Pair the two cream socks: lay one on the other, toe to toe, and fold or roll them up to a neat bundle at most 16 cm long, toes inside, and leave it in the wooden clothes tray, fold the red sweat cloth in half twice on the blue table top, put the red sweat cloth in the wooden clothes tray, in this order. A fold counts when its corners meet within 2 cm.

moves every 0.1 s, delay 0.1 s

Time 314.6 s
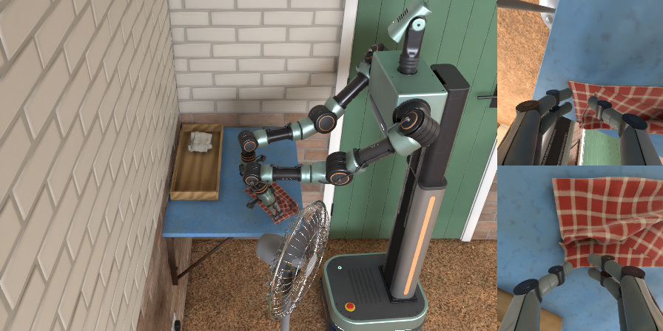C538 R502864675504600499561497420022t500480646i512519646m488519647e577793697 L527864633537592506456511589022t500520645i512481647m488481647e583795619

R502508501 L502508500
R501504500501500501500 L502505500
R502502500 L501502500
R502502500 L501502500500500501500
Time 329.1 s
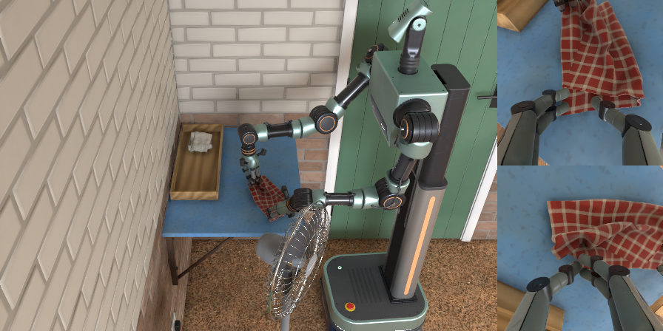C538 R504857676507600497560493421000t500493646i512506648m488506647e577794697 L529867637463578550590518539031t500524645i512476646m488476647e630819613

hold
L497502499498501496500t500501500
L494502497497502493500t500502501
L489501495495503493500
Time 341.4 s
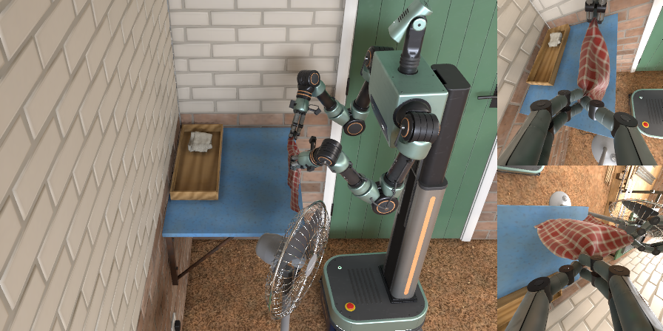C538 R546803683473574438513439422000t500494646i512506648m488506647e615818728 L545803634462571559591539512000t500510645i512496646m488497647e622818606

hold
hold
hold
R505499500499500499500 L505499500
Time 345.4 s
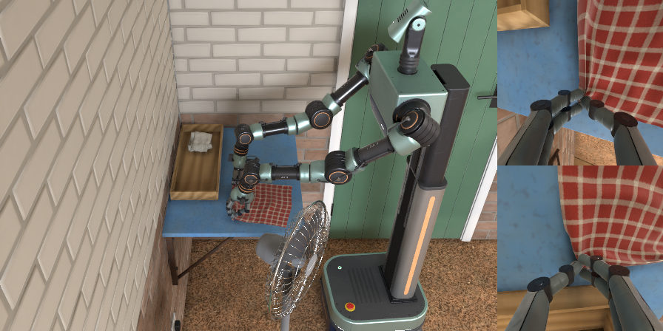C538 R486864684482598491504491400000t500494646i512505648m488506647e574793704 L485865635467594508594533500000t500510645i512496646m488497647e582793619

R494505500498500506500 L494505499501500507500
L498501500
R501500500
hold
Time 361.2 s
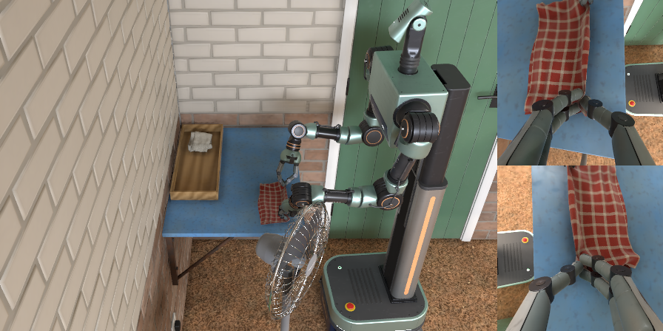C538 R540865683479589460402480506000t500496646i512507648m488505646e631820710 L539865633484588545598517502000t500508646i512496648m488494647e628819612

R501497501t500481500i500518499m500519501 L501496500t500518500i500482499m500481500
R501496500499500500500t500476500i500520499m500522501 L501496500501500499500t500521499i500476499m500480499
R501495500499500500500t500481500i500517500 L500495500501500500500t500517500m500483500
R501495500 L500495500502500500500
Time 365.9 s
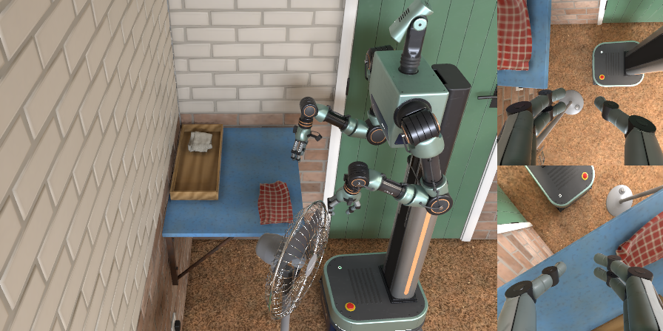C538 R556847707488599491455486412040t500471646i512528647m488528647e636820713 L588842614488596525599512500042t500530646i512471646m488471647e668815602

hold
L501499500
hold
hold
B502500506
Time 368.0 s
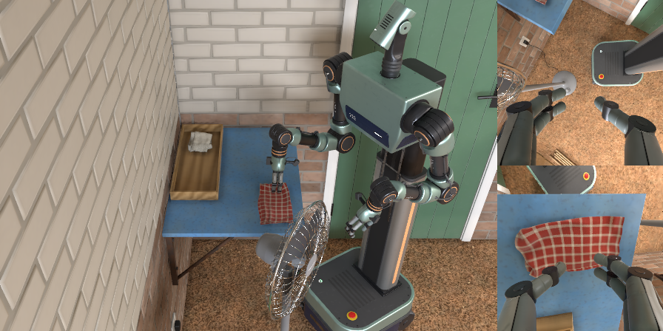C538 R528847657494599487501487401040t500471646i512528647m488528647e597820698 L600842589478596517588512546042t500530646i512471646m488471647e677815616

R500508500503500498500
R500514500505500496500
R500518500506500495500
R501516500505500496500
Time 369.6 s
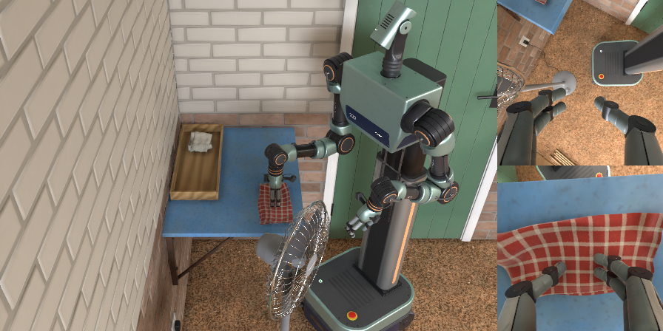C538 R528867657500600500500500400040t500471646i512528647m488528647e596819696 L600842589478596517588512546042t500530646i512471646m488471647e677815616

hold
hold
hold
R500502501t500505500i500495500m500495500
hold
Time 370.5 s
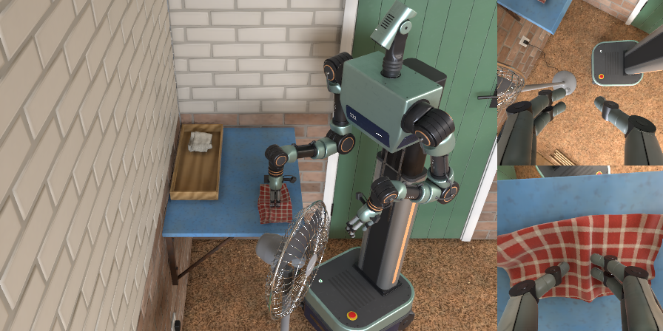C538 R528868657500600500500500400029t500476646i512522646m488522647e596819696 L600842589478596517588512546042t500530646i512471646m488471647e677815616

Rt500505500i500495500m500495500
Rt500505500i500495500m500495500
Rt500505500i500495500m500495500
Rt500505500i500495500m500495500
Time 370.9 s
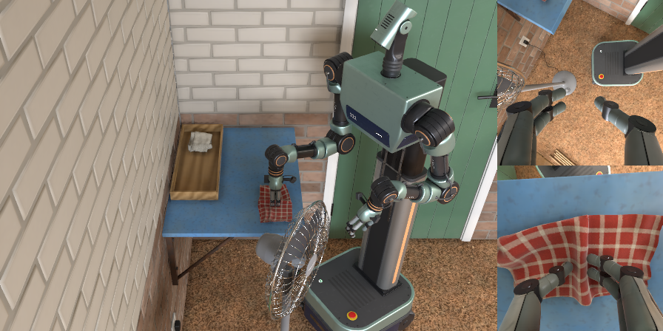C538 R528868657500600500500500400019t500481645i512517646m488517647e596819696 L600842589478596517588512546042t500530646i512471646m488471647e677815616

Rt500505500i500495500m500495500
Rt500505500i500495500m500495500
Rt500505500i500495500m500495500
Rt500505500i500495500m500495500
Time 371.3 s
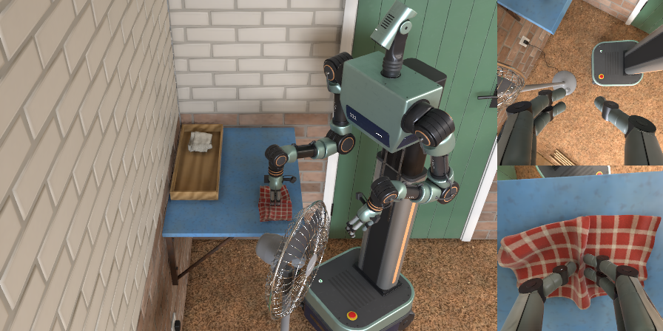C538 R528868657500600500500500400009t500486646i512512647m488512647e596819696 L600842589478596517588512546042t500530646i512471646m488471647e677815616

Rt500505500i500495500m500495500
Rt500505500i500494500m500494500
Rt500505500i500494500m500494500
Rt500501500i500494500m500494500
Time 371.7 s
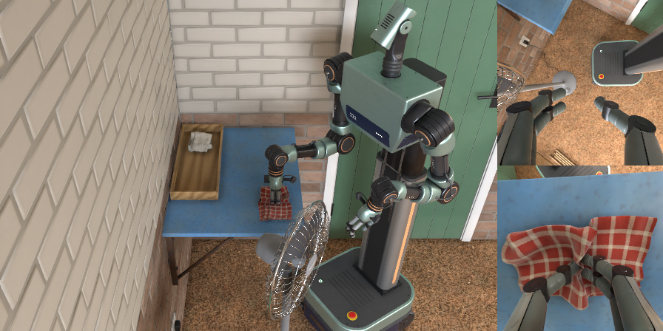C538 R528868657500600500500500400001t500490646i512508647m488508647e596819696 L600842589478596517588512546042t500530646i512471646m488471647e677815616

Ri500493499m500493499
Rt500505498i500496498m500496498
Rt500510496i500494497m500493497
Rt500514494i500491495m500491495
Rt500515494i500490495m500490495
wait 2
R501498501
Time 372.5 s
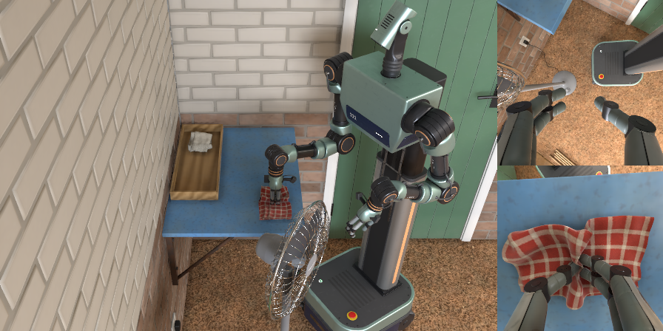C538 R528868657500600500500500400000t500491646i512506647m488506647e596819696 L600842589478596517588512546042t500530646i512471646m488471647e677815616

R501493501499500499500
R500483499498500499500
R500474496497500499500
R501470490493500500500
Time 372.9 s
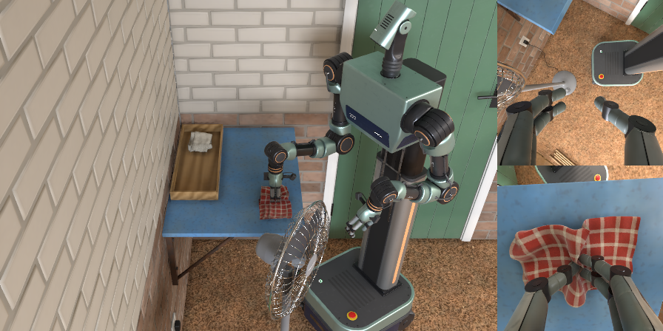C538 R528863657501600498500498400000t500491646i512506647m488506647e596820696 L600842589478596517588512546042t500530646i512471646m488471647e677815616

R501469485488500500500
R500468481485500500500
R500469480485500500500
R501471480486500500500
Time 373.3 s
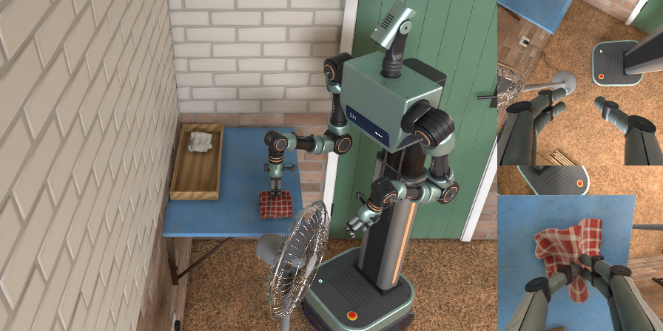C538 R528850649500598481500481402000t500491646i512506647m488506647e593820696 L600842589478596517588512546042t500530646i512471646m488471647e677815616

R501474482487500500500
R500479487488500500500
R500487493490500500500
R501499501491500500500
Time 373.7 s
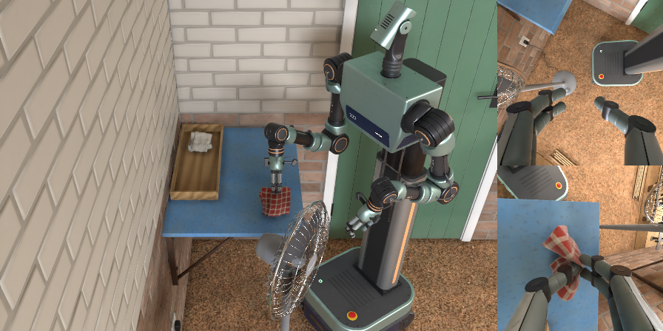C538 R528840642500593464500464407000t500491646i512506647m488506647e590820697 L600842589478596517588512546042t500530646i512471646m488471647e677815616

R501509509492500500500
R501513515494500500500
R501514519495500499500
R501513524
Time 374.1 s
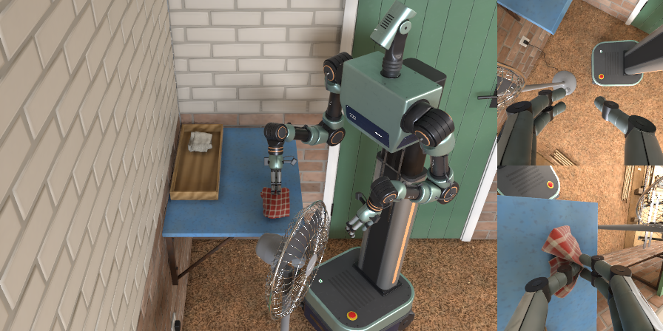C538 R528843646500589455500455411000t500491646i512507647m488506647e589820712 L600842589478596517588512546042t500530646i512471646m488471647e677815616

R501512529
R501511532499500500500
R501510532
R501511533501500500500
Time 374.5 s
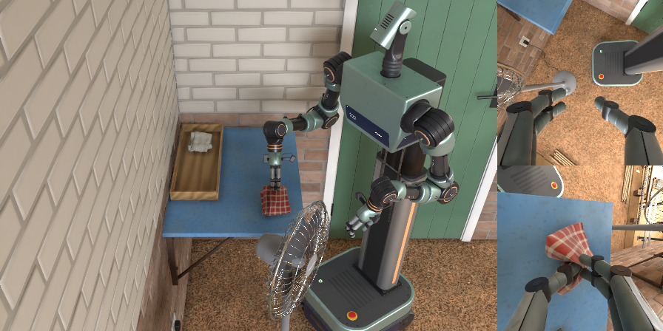C538 R528849658501588453499453412000t500491646i512507647m488506647e585814735 L600842589478596517588512546042t500530646i512471646m488471647e677815616

R501511531
R501512530502500500500
R501512529504500500500
R500513529505500499500
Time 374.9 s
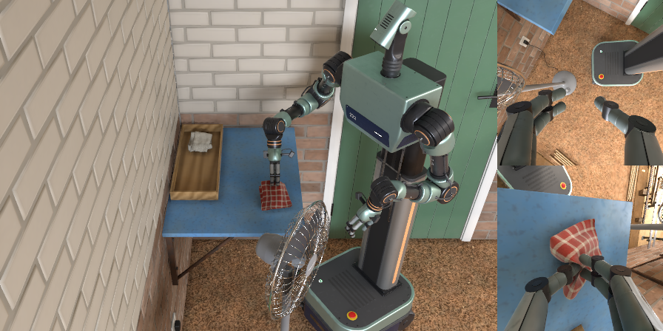C538 R528854671501589455499455411000t500491646i512507647m488506647e580801756 L600842589478596517588512546042t500530646i512471646m488471647e677815616

R501512528504500499500
R501512527505500500500
R501511524507500501500
R501510521508500502500
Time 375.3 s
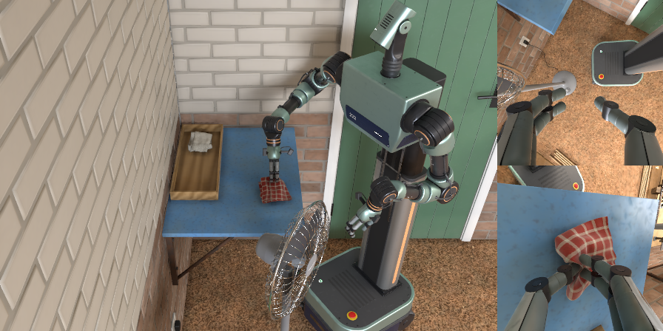C538 R528859683502592462499462407000t500491646i512507647m488506647e575790766 L600842589478596517588512546042t500530646i512471646m488471647e677815616

R501510520508500502500
R501509519508500502500
R501509517508500502500
R501506512506500502500
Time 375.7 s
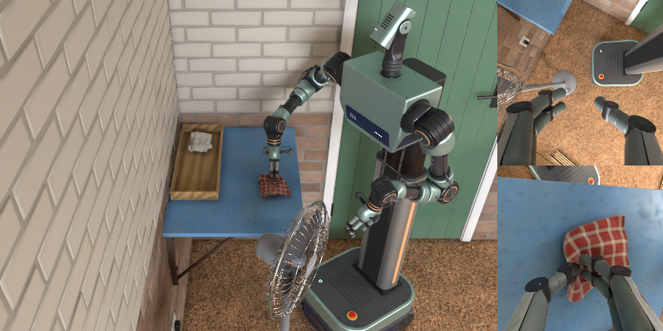C538 R528864692499596473500473404000t500491646i512506647m488506647e576788768 L600842589478596517588512546042t500530646i512471646m488471647e677815616

R501504508504500501500
R501501504
hold
hold
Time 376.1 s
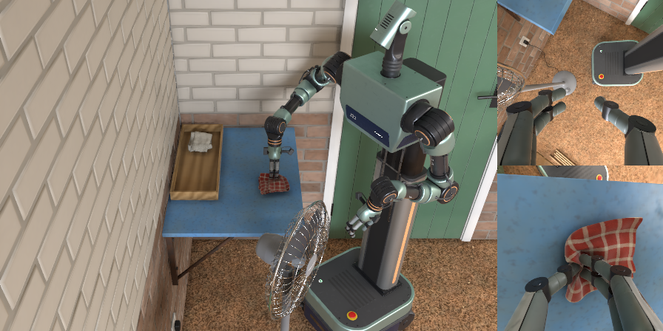C538 R528866695498597478500478403000t500491646i512506647m488506647e577788768 L600842589478596517588512546042t500530646i512471646m488471647e677815616

R501500500
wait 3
R501499500501500500500
R500498500502500500500t500507496i500495497m500495497
R500497499502500500500t500494498i500508499m500508499
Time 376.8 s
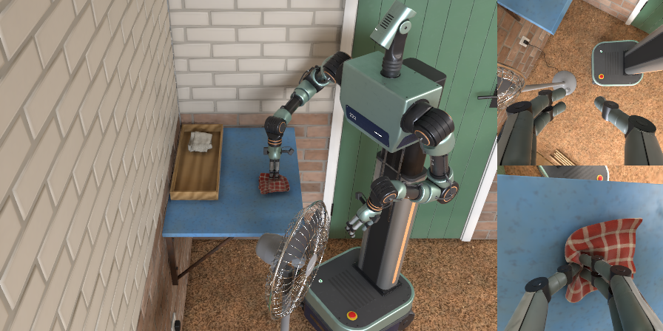C538 R528866695498598478500478402000t500491646i512506647m488506647e577788768 L600842589478596517588512546042t500530646i512471646m488471647e677815616

R500496499502500500500t500483499i500518499m500519499
R501495499503500500500t500480500i500520500m500521500
R501495500503500500500t500485501
R501495499503500501500m500507500
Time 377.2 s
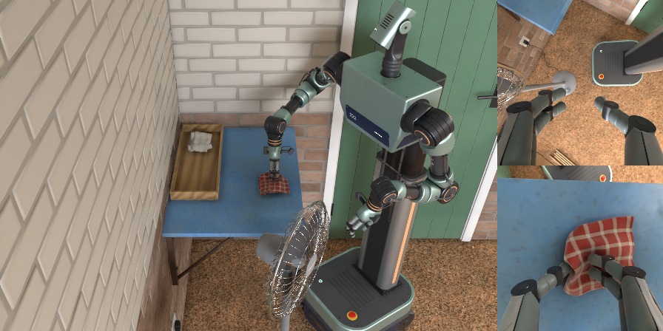C538 R528864695499598482500482402030t500475645i512522646m488523646e577790767 L600842589478596517588512546042t500530646i512471646m488471647e677815616

R500493499503500501500t500498500
R501487500503500500500
R500481501504500499500
R500478502507500499500
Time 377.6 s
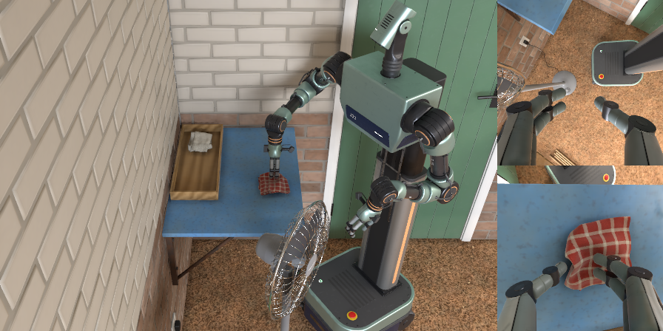C538 R528860695498599486500486401038t500472645i512527646m488527646e576790766 L600842589478596517588512546042t500530646i512471646m488471647e677815616

R500478504509500498500
R501483505508501498500
R501489504505500499500
R501495502503500499500
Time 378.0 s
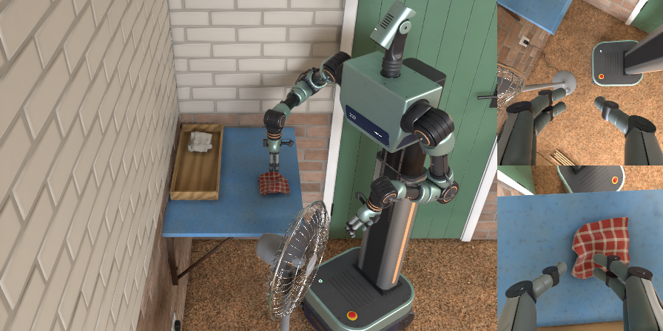C538 R528852697500600497499497400038t500472645i512527646m488527646e572790765 L600842589478596517588512546042t500530646i512471646m488471647e677815616

hold
R501500500500500500500
hold
R501499500
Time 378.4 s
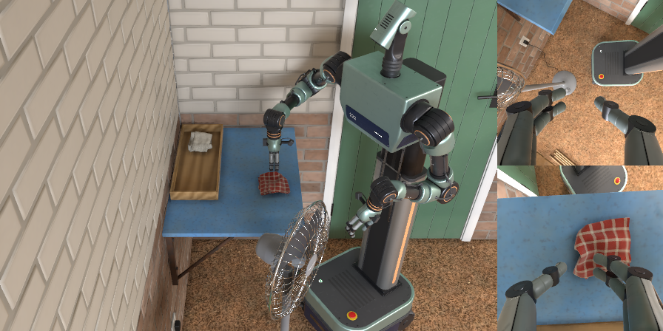C538 R528852698501600499500499400038t500472645i512527646m488527646e571791764 L600842589478596517588512546042t500530646i512471646m488471647e677815616

hold
hold
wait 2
R500500495500502500500t500491500i500508500m500509500
R499500489499505500500t500484500i500516500m500516500
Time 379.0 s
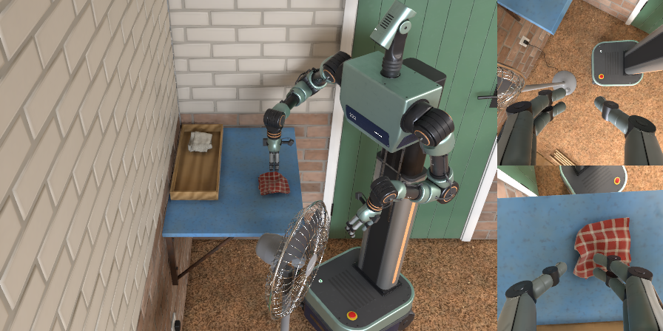C538 R528852698501600498500498400038t500472645i512527646m488527646e571790765 L600842589478596517588512546042t500530646i512471646m488471647e677815616

R497500480498508500500m500515500
R496500471497511499500
R495501462497515498500
R494501456497517498500
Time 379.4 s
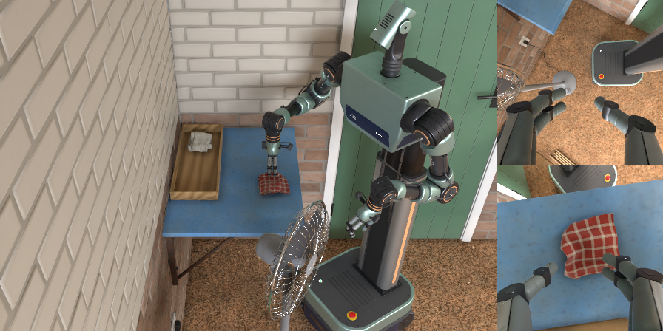C538 R527852690501600495488496401068t500457645i512542647m488541647e576803753 L600842589478596516588512546042t500530646i512471646m488471647e677815616

R493501454497518497500
R493501453496518497500
R493502454497518497500
R493503455498518496500
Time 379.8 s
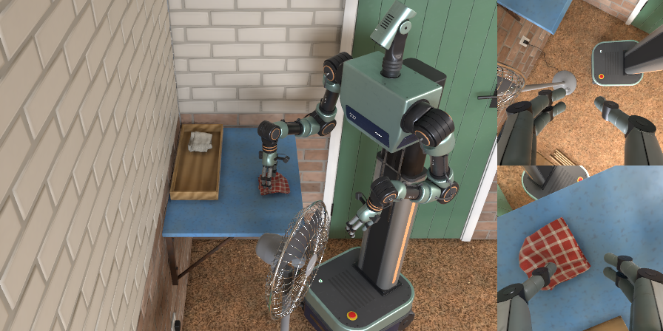C538 R523853670504599489463492408070t500456645i512543646m488543646e581818723 L600842589478596517588512546042t500530646i512471646m488471647e677815616

R493506455500517494500
R493509456502516492500
R493513456504516491500
R493515458506515490500
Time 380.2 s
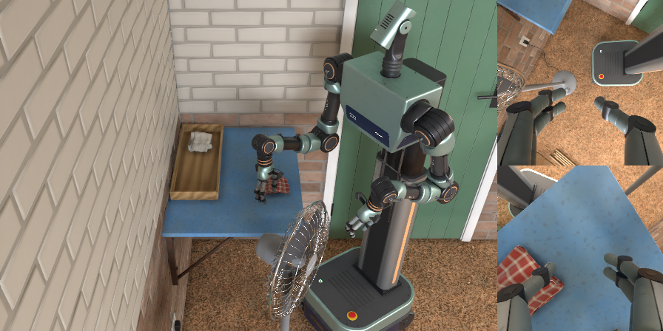C538 R520856651510599488440497420070t500456645i512543646m488543646e580819698 L600842589478596517588512546042t500530646i512471646m488471647e677815616

R494514464506512490500
R495511470506510491500
R497508480505508493500
R499505488504505495500
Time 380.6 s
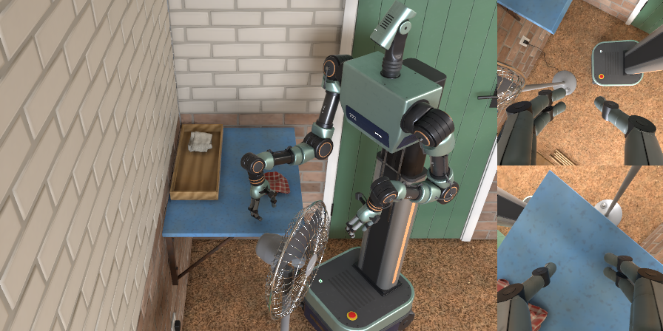C538 R518862635524597494427514434070t500456645i512543646m488543646e570815681 L600842589478596517588512546042t500530646i512471646m488471647e677815616

R500502495
hold
hold
hold
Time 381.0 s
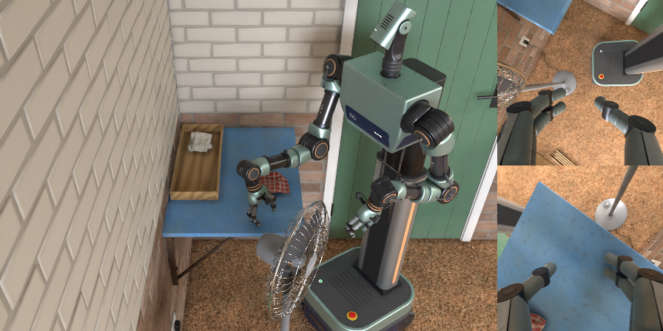C538 R517864631528596497424520438070t500456645i512543646m488543646e567812677 L600842589478596517588512546042t500530646i512471646m488471647e677815616

hold
hold
R501499502501503500500
R502500503502507500500
R502500505504513500500
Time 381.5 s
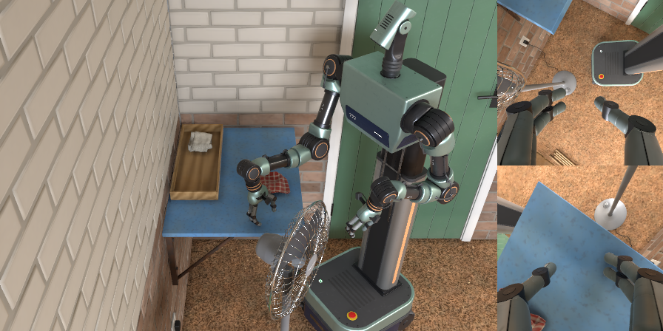C538 R517864631528596497423520439070t500456645i512543646m488543646e567813678 L600842589478596517588512546042t500530646i512471646m488471647e677815616

R502500506505518500500
R503500507507523500500
R504501508508527501500
R504501508509529501500
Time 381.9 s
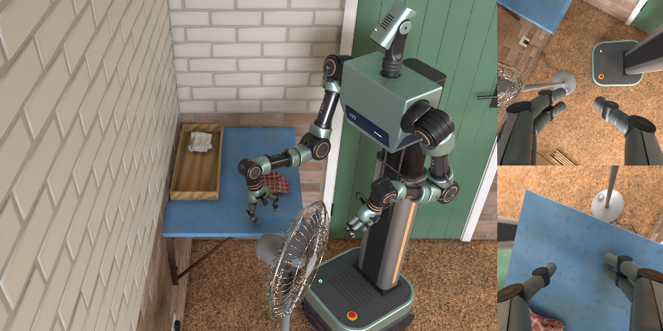C538 R518864633527596497411524462070t500456645i512543646m488543646e569813679 L600842589478596517588512546042t500530646i512471646m488471647e677815616

R504500508508528501500
R503500507507525500500
R503500507506522500500
R502500505504515500500
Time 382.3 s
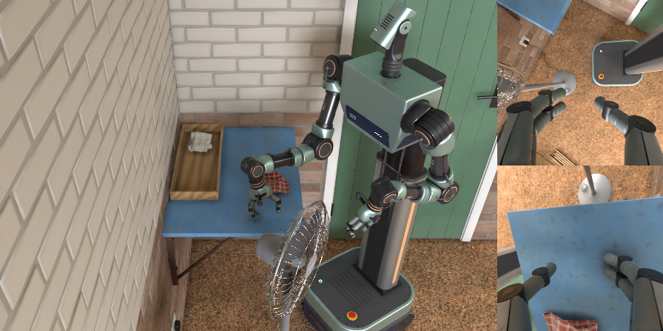C538 R519865637525597498403525503070t500456645i512543646m488543646e571815681 L600842589478596517588512546042t500530646i512471646m488471647e677815616

R501500503503510501500
hold
hold
R501499501500500500500
